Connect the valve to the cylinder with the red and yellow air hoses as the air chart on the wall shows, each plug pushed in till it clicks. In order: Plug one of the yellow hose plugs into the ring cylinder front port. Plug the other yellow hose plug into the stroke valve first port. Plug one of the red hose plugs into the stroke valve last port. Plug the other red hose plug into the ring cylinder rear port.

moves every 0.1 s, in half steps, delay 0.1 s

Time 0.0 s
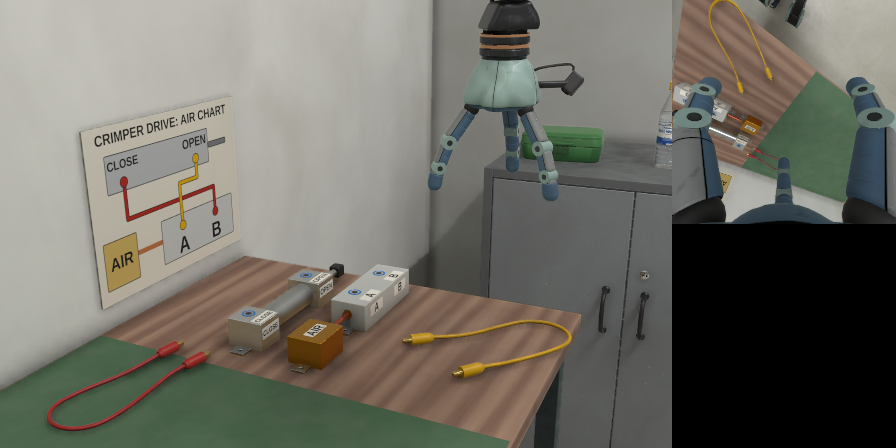C518 R549561485500600499459499409142t500418647i571541647m429541647e634484492

hold
R500494500
R500482500e500482500
R498464501e500464500
R497452502e502454499
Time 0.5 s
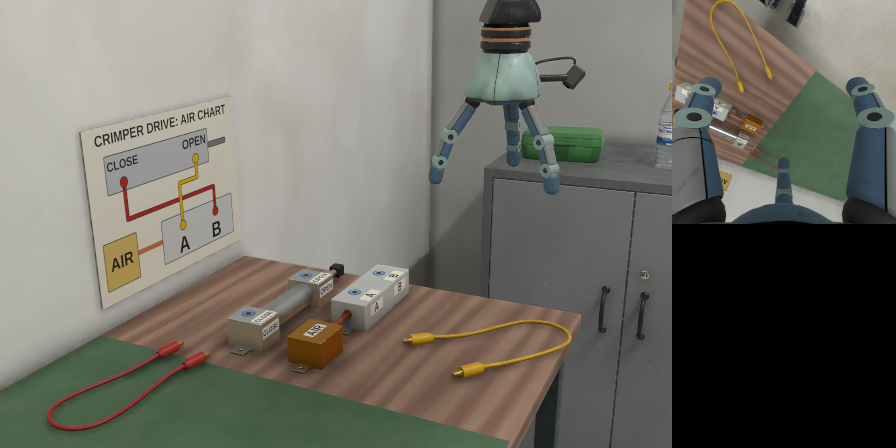C518 R549556485499600500459499409142t500418647i571541647m429541647e634480492

R498448501500500500500e502454499
R500450500e502454499
R500454500e501454497
R498460501500500500500e499454498
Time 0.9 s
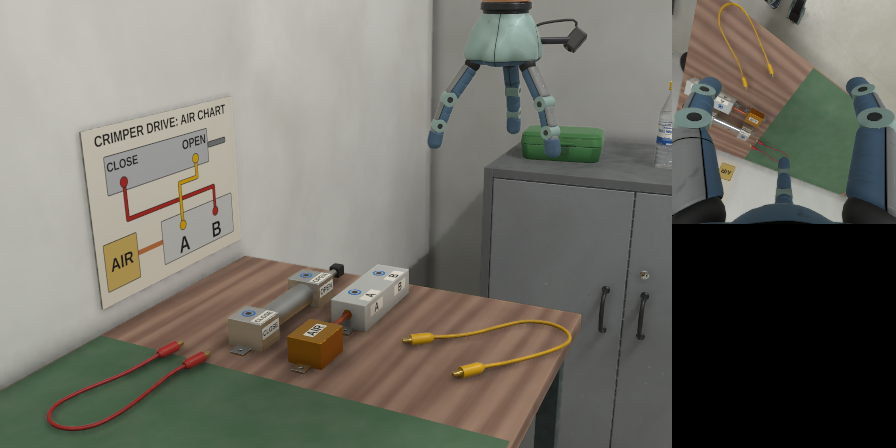C518 R549545485499600500459499409142t500418647i571541647m429541647e635470492

R500466500e499454498
R502478499e496454498
R502494499e496472498
R500502500499500498500
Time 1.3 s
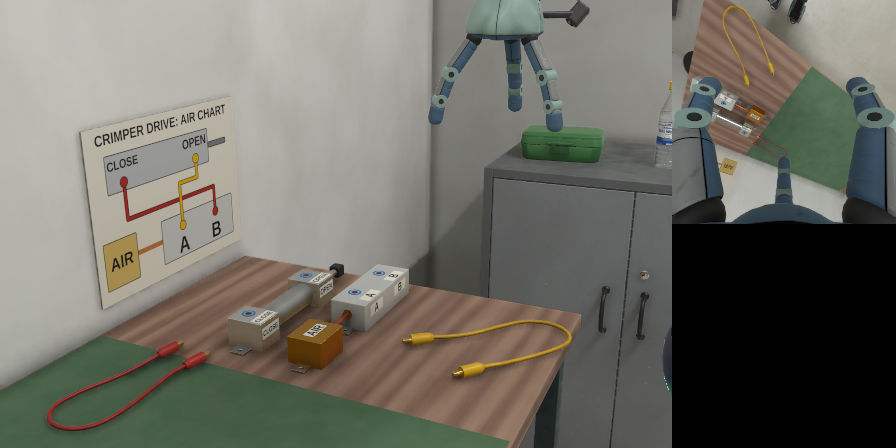C518 R548540485499600500459499409142t500418647i571541647m429541647e634461491

hold
hold
hold
hold
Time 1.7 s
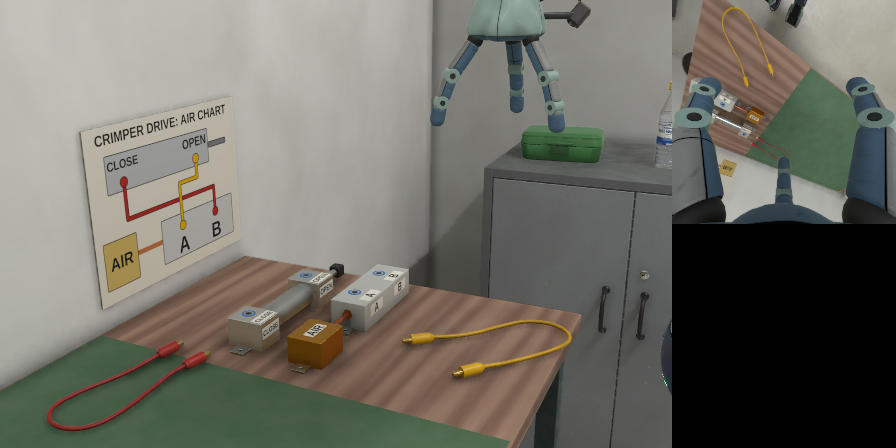C518 R549540485500600499459499409142t500418647i571541647m429541647e634462491

B501502500
B503507499
B505512498
B507516497
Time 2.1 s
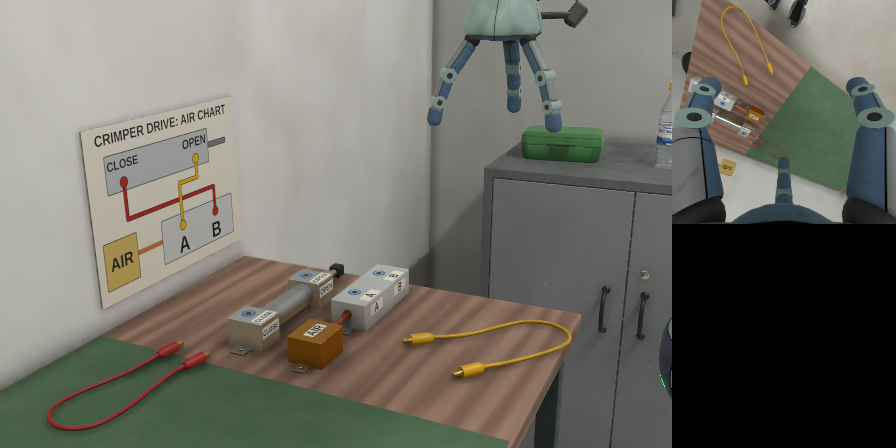C518 R547540484500600499459499409142t500418647i571541647m429541647e632462489

B509520496
R500500500 B510524496
B512527496
B513531495
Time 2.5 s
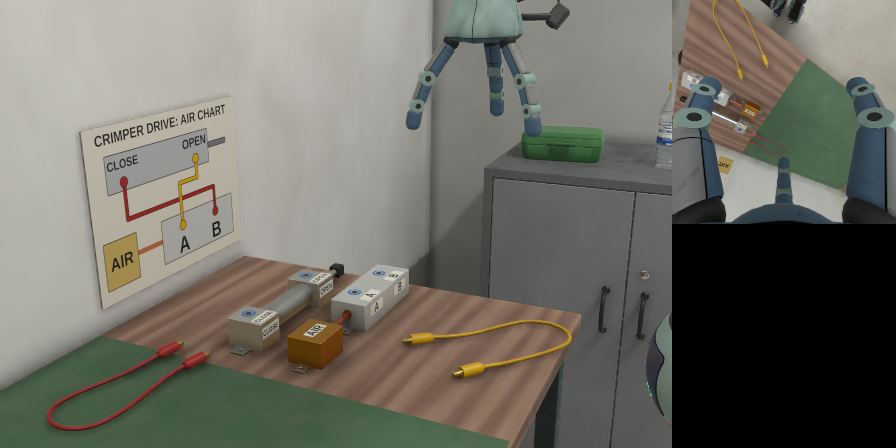C518 R539540477500600499458499409142t500418647i571541647m429541647e624462482

B514533494
B515535494
B516536494
B516537494
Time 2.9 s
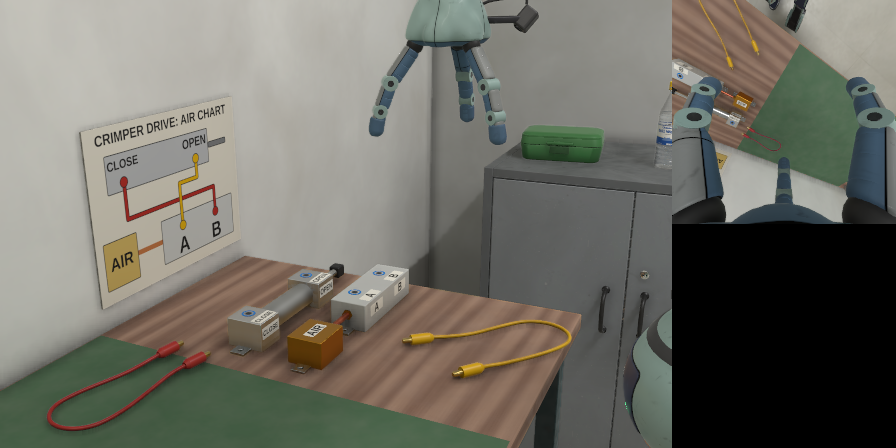C518 R527540468500600499456499410142t500418647i571541647m429541647e611462471

B516537494
B516537494
B515536494
B514534494
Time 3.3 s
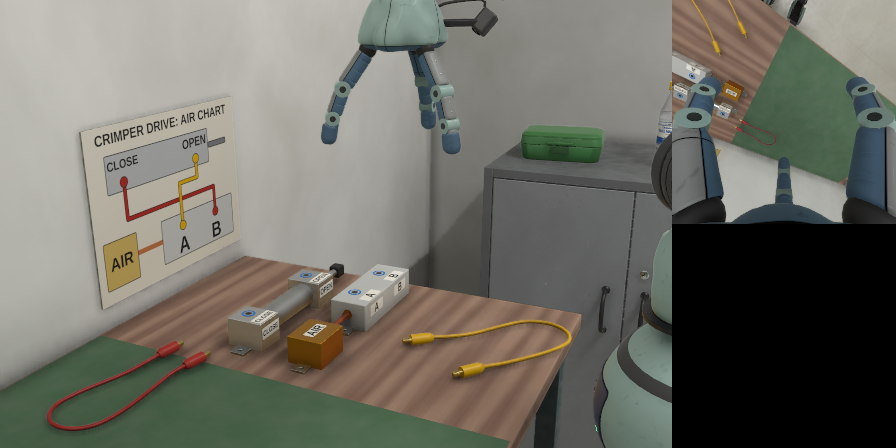C518 R513540458500600499455499411142t500418647i571541647m429541647e598462460

B514532494
B513530495
B512527496
B510523496
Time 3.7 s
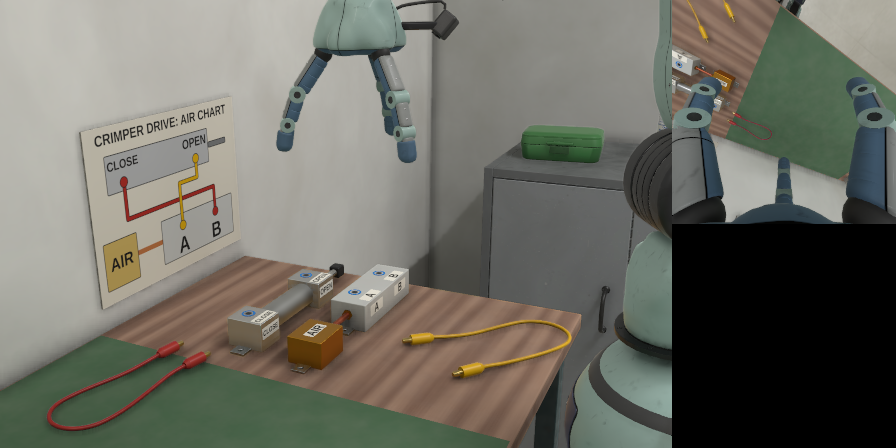C518 R502540450500600499453499412142t500418647i571541647m429541647e587462451

B508519496
B506515497
B504510499
B503506499
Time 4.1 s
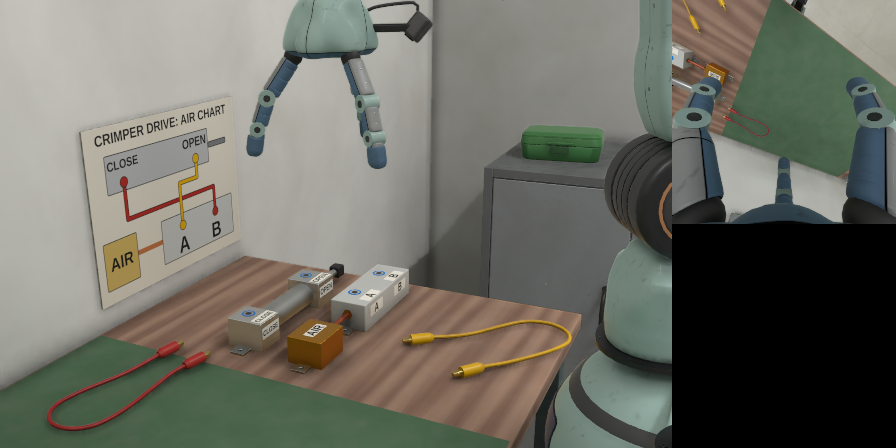C518 R496540446500600499452499412142t500418647i571541647m429541647e581462446

hold
hold
hold
hold
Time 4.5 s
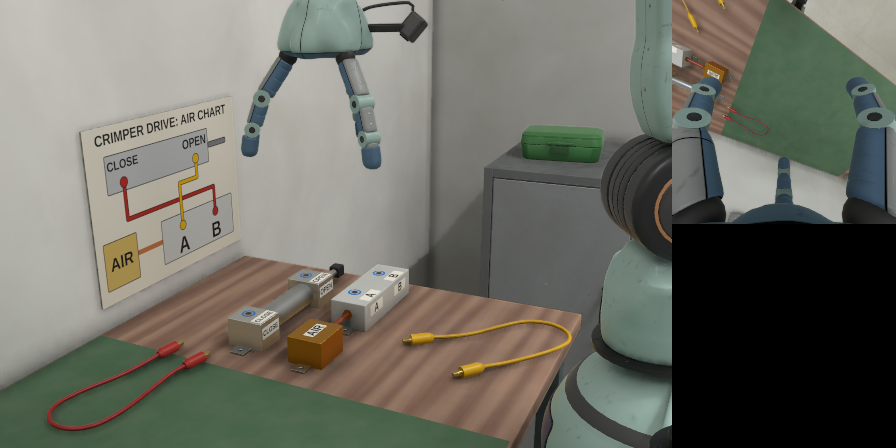C518 R496540446500600499452499412142t500418647i571541647m429541647e581462446

hold
hold
hold
R501514507496512495500t500504500i496498500m504498500
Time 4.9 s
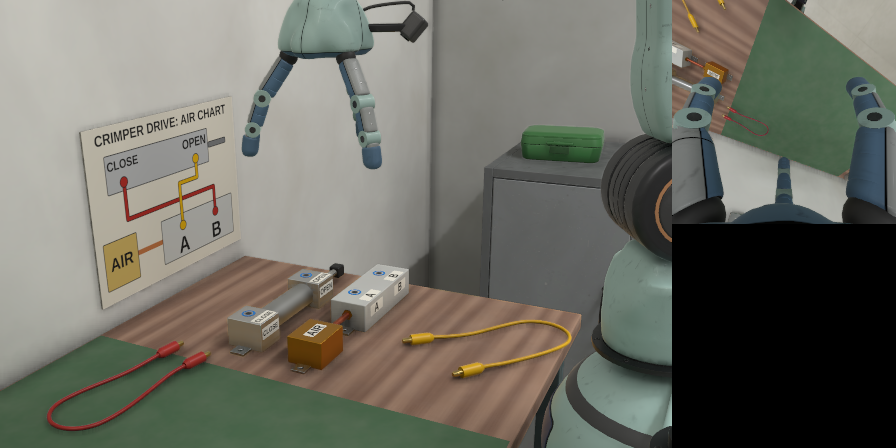C518 R496540446500600499452499412142t500418647i571541647m429541647e581462446

R499530516491526492500t500512500i490494500m510494500
R496546524486540488500i490494500m510494500
R495554529483548485500t500510499i491495499m509495499
R497558532483552485500t500506500i491495500m509495500
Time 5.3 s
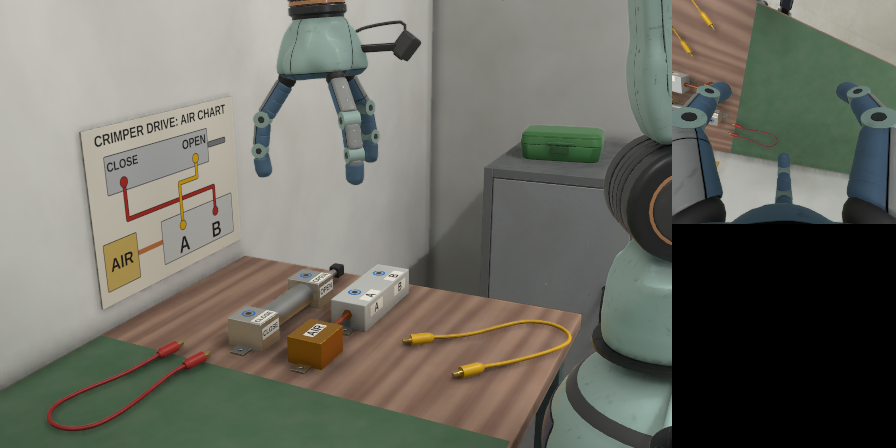C518 R495549451507599489430497428122t500431647i560534647m440534647e573462447

R499558534482554486500t500505500i490495500m510495500
R501554534482554486500t500505500i490494500m510494500
R503552536483554485500t500507500i490494500m510494500
R503550536485554487500t500508500i490494500m510494500
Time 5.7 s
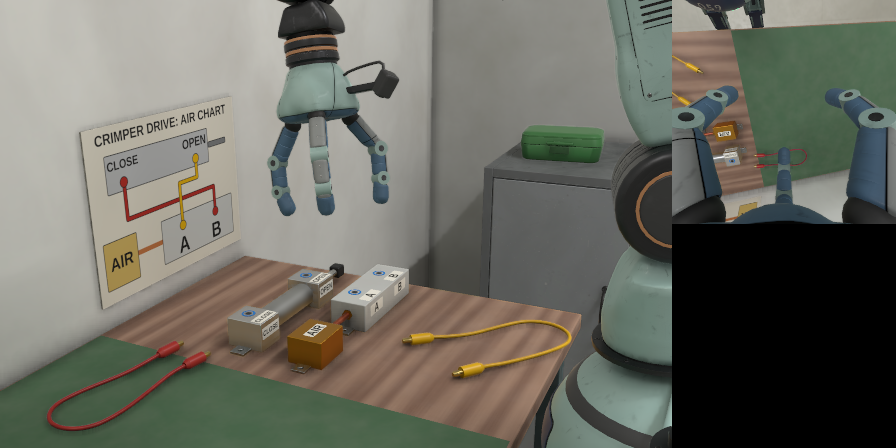C518 R495561458510595472407499463100t500438647i548528647m452528647e563465451

R504548538485554487500t500508500i490494500m510494500
R505548539485554487500t500508500i490494500m510494500
R505546539483554488500t500508500i490494500m510494500
R506544541483554488500t500509500i489494500m511494500
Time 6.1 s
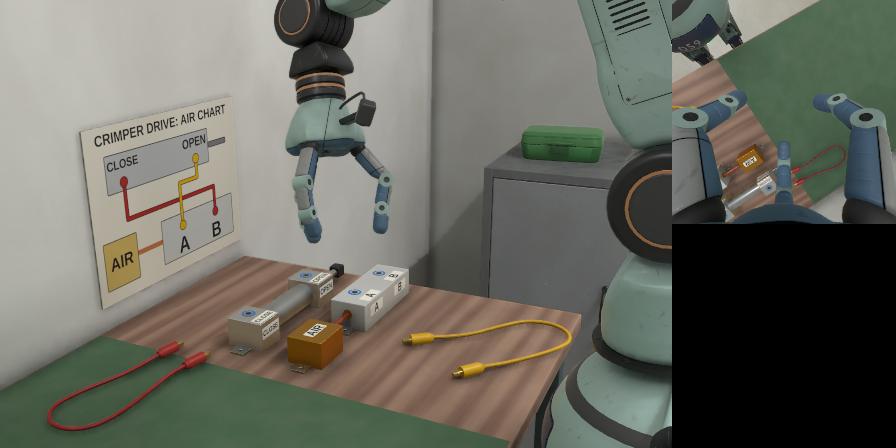C518 R496571466505590456400507503075t500448647i536521647m464521647e556468458

R507544542485554487500t500510500i489494500m511494500
R510544543485554487500t500512500i489494500m511494500
R510542543485554487500t500512500i489494500m511494500
R511540544485554487500t500512500i495497500m505497500
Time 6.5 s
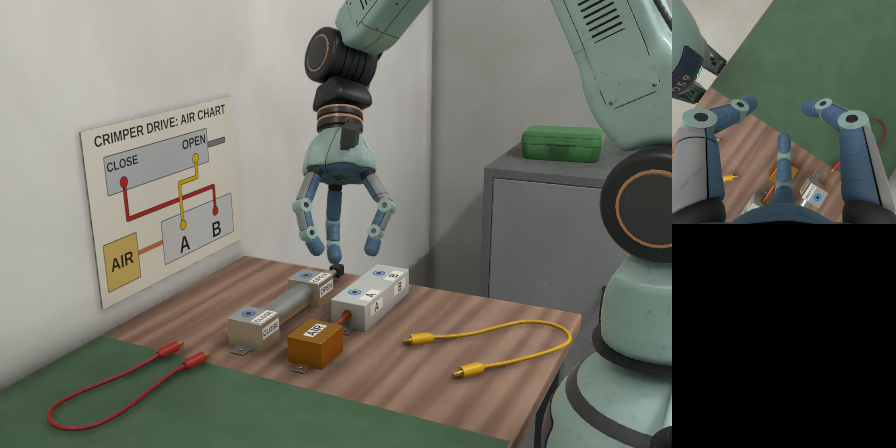C518 R497581475493584446411520541047t500462647i524514647m476514647e551471467

R515540546485554487500t500513500i495497500m505497500
R518540547485554487500t500512500
R518540547482554486500t500503499i493496498m507496498
R520540548483554488500t500510495i484491492m516491492
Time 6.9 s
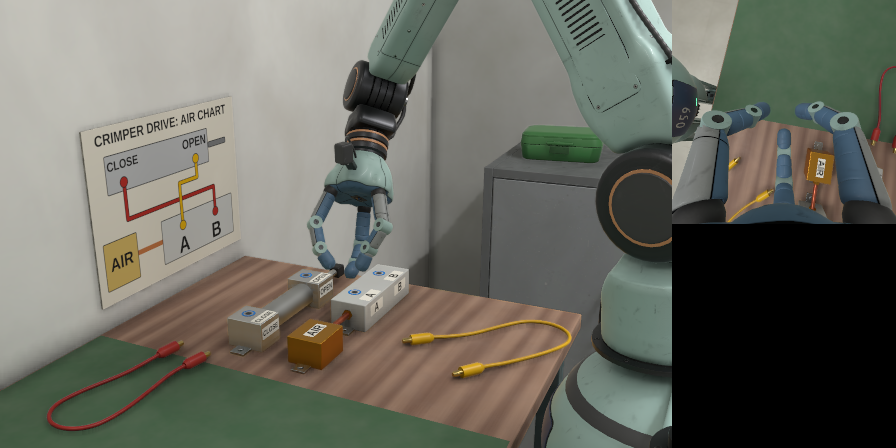C518 R500589485478577441437536569029t500475647i519511647m481511647e550476478

R522540548483554488500t500503500i501500500m499500500
R527538548482552486500
R528538549482554486500
R531540550483554488500
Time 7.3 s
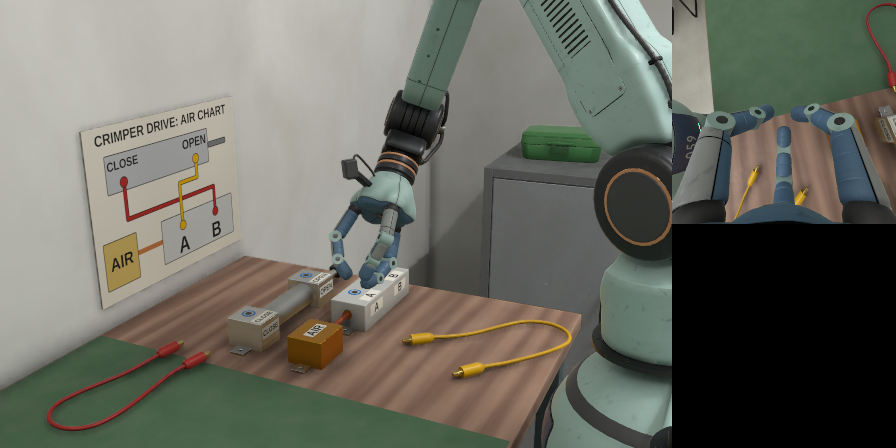C518 R505598496461572442473551582026t500478646i518510646m482510646e552481489

R532540548481554489500m499501500
R537538547480554487500
R540538545480552487500
R543538545480552487500
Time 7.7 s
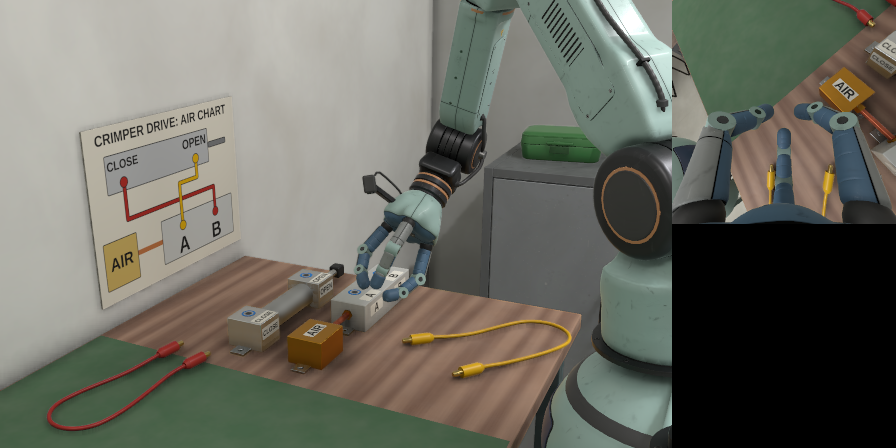C518 R512606507446568450511564576028t500478647i519511647m481511646e557487500

R545540546479554489500
R547538542480554490500
R551538539480554490500
R555540538477554490500
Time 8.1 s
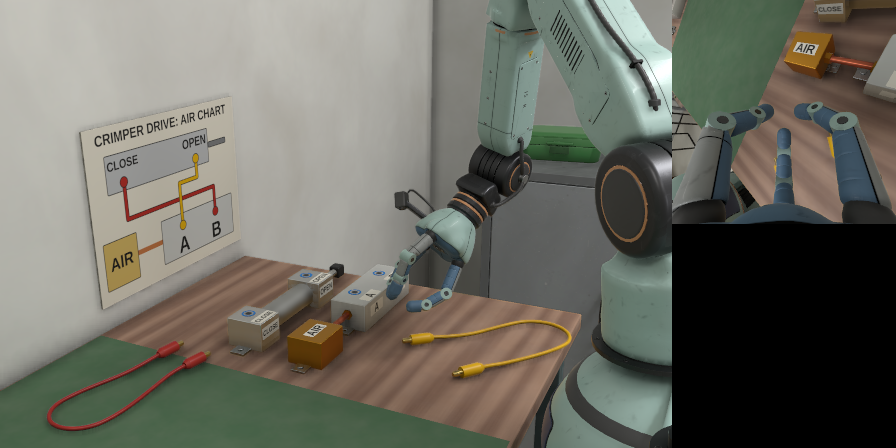C518 R522615517433566464543573553028t500478647i519511647m481511646e565493509

R555540536478552492500
R549534530479546493500
R542530525484538495500
R532534518488528497500
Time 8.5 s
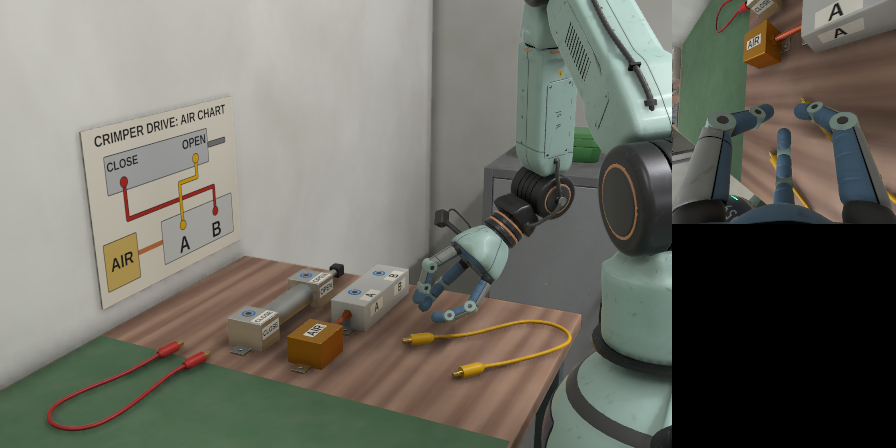C518 R533622524426564479560576523028t500478647i519511647m481511646e575498516

R519534511493516498500
R506522505496508498500
hold
hold
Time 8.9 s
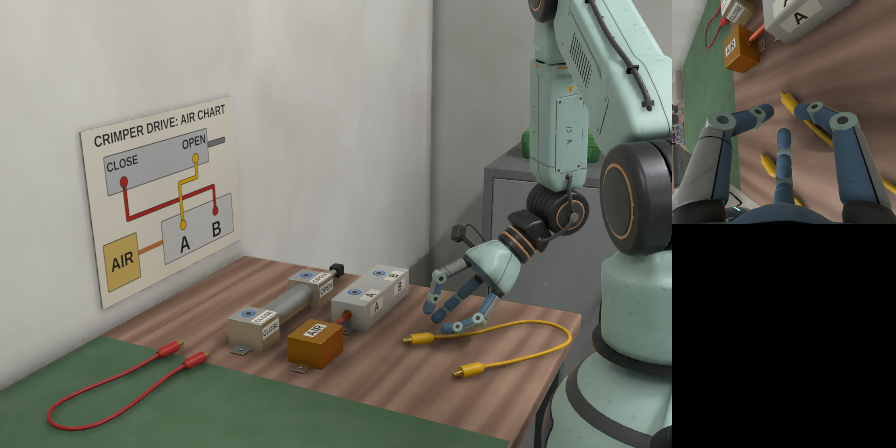C518 R535627526426564482563577515028t500478647i519511647m481511646e577502519

hold
R511484514
R518474527
R516486523
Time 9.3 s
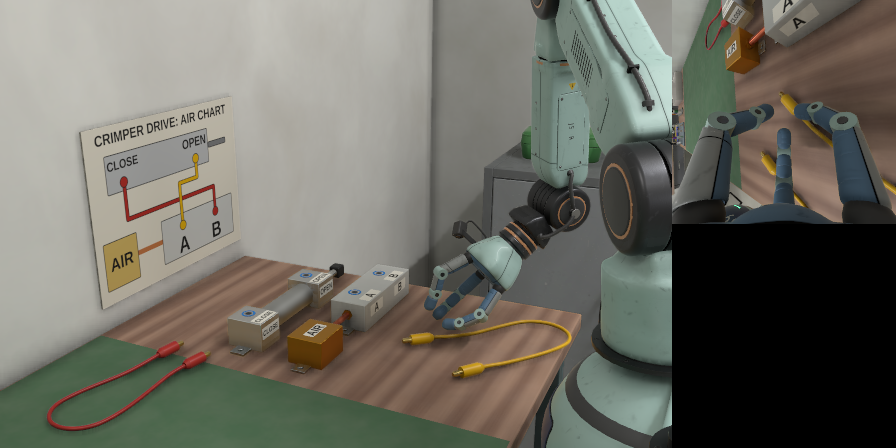C518 R537624529426564482563577515028t500478647i519511647m481511646e578500518

R509506515501502502500
hold
R501504502
hold
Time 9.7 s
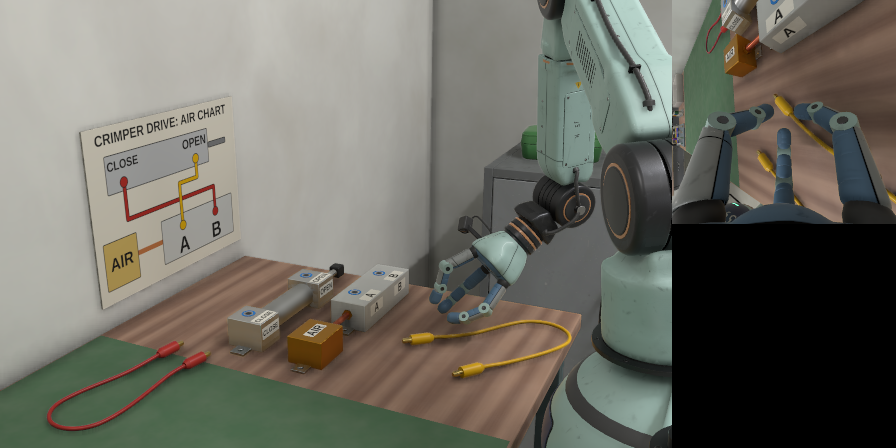C518 R539625531425564483562577515028t500478647i519511647m481511646e580502519

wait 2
R497502500
R493504498
R492506496
R492506496
R492506496
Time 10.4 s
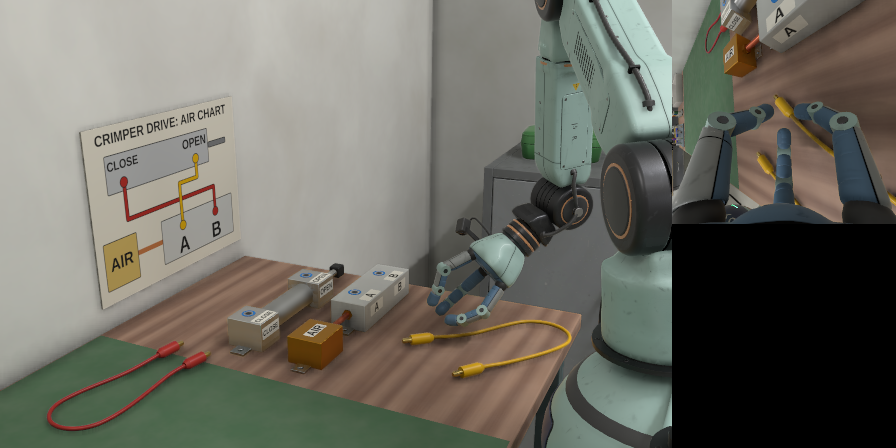C518 R537626530425564483562577515028t500478647i519511647m481511646e578502519

R491506495
R491506495
R492506496
R492506496499502498500
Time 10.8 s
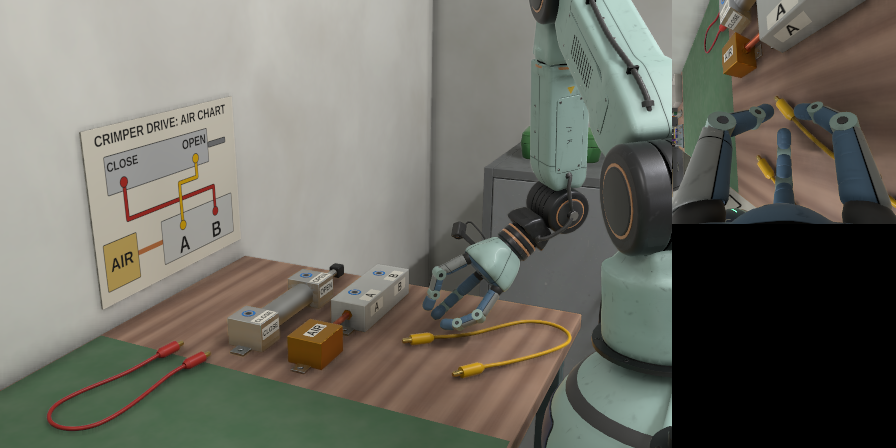C518 R535627529425564483562577515028t500478647i519511647m481511646e577503520

R492506496
R492506496
R492506496
R492506496
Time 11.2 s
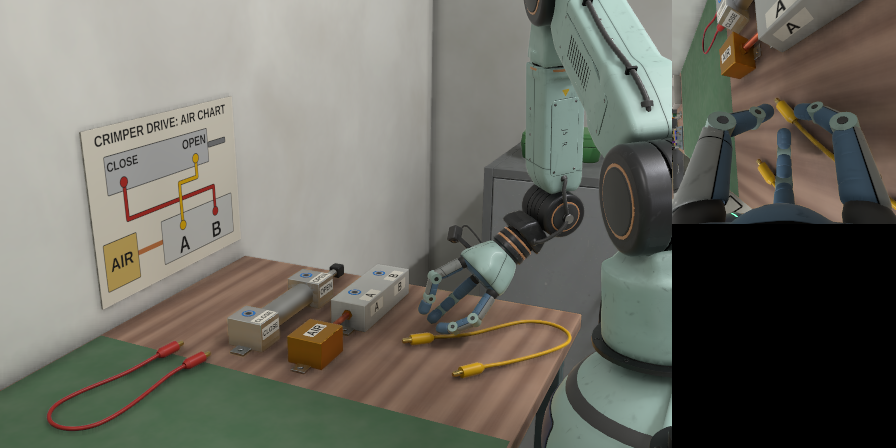C518 R534629528425564483563577514028t500478647i519511647m481511646e575504520

R492506496
R492506496
R492506496
R492506496502502499500
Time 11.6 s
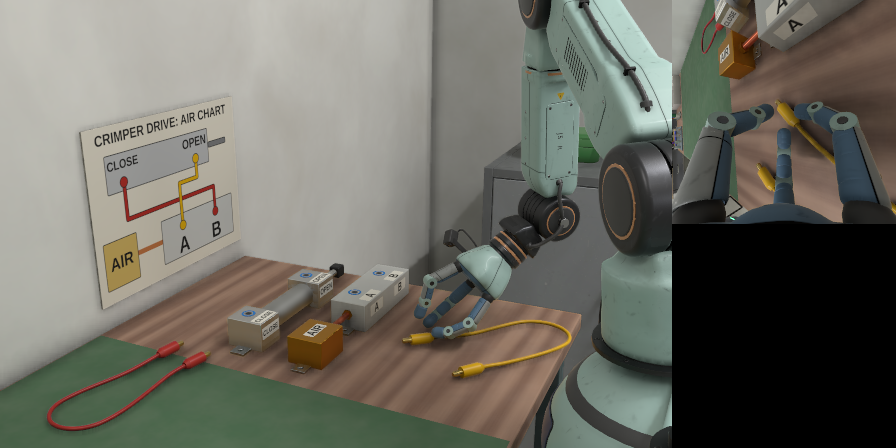C518 R532630527425564483563577514028t500478647i519511647m481511646e574505520

R492508496
R494508495
R495508496
R495506496
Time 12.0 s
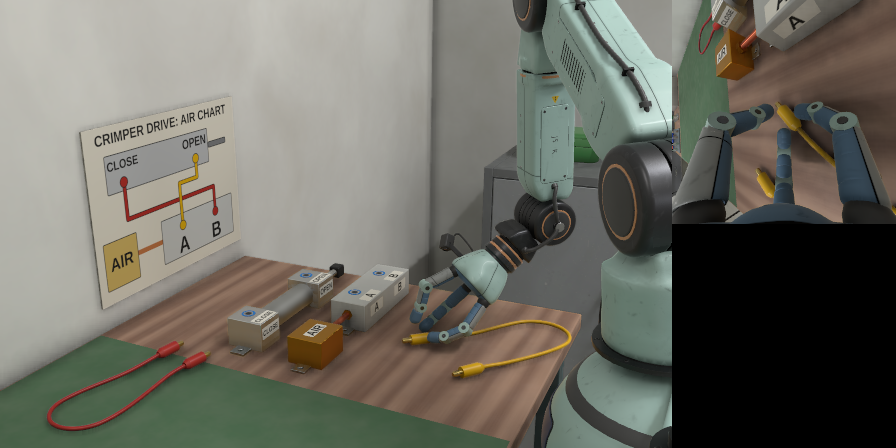C518 R530632527425565484563576514028t500478647i519511647m481511646e572506521

R498506497
R499506496
R498504497
R498504497
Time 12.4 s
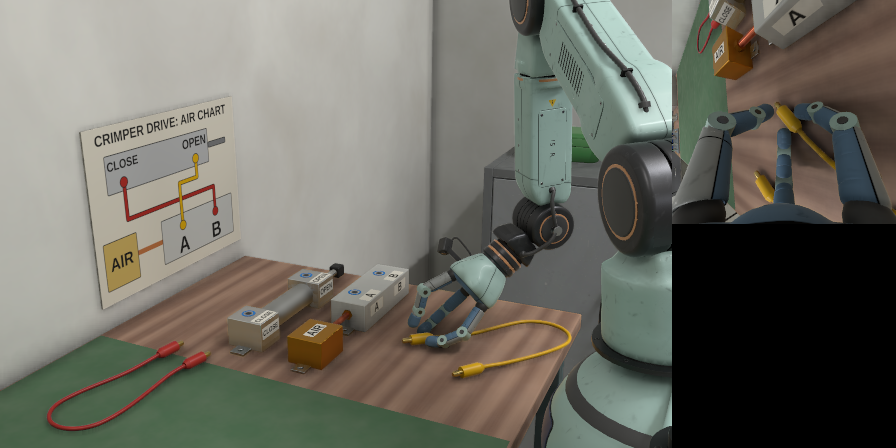C518 R530633526426565484563576514028t500478647i519511647m481511646e572507521

R498504497
R498504497
R496504495
R496506495
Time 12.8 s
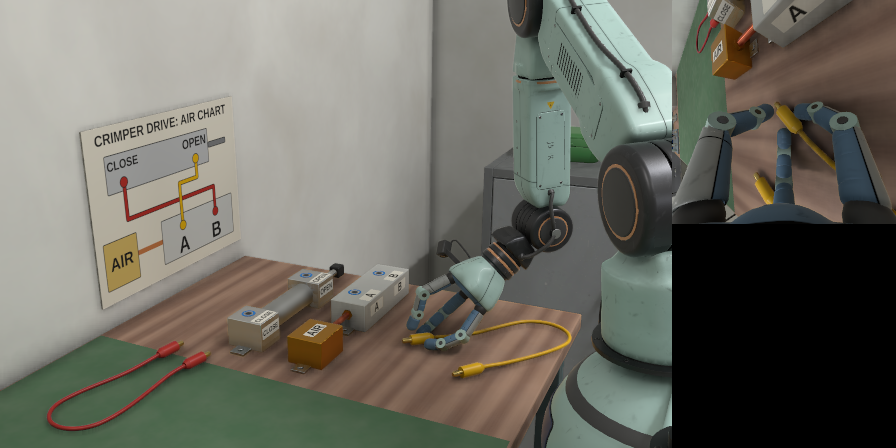C518 R529634525425565484563576514028t500478647i519510647m481511646e571508522

R496506495
R501500502i499502500
Rm498502502
Ri499503501m498502502
